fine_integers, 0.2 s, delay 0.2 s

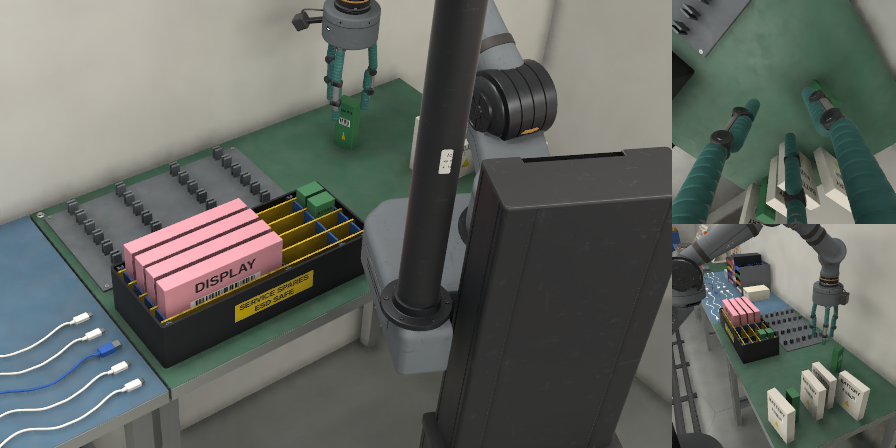R 634 112 134, 0 1 -100, 89 45 1, 62. Base. Camera -936 491 1187, 75 -18 -64, -19 -98 6
63426,11180,13352,-16440,-26707,-158,6169,0,0,0

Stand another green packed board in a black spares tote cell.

67961,9795,12400,-18283,-25531,-9,6171,-2,10,1
